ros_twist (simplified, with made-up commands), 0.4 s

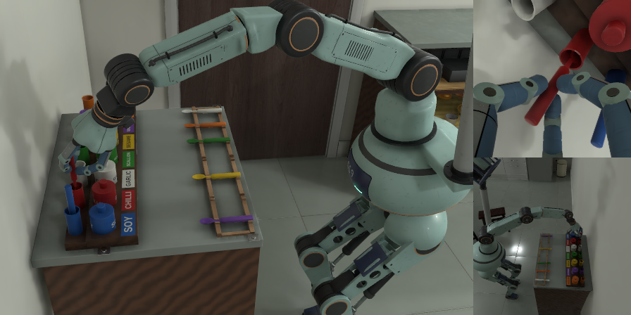R 759 131 133, 52 -17 -84, -14 95 -27, 11, tips 0 -14 146, 12 7 145, -11 7 146. Base. Camera 613 1049 776, -18 -80 -57, -98 19 4

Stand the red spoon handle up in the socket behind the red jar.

twist: {linear: {x: 0.001, y: 0.002, z: -0.056}, angular: {x: 0.01, y: -0.01, z: 0.00}}
gripper: {position: 0.000}
thumb: {thumb_x: 0.000, thumb_y: 0.000, thumb_z: 0.000}
index: {index_x: 0.000, index_y: 0.000, index_z: 0.000}
middle: {middle_x: 0.000, middle_y: 0.000, middle_z: 0.000}
cmd_vel: {linear: {x: 0.000, y: 0.000}, angular: {z: 0.000}}
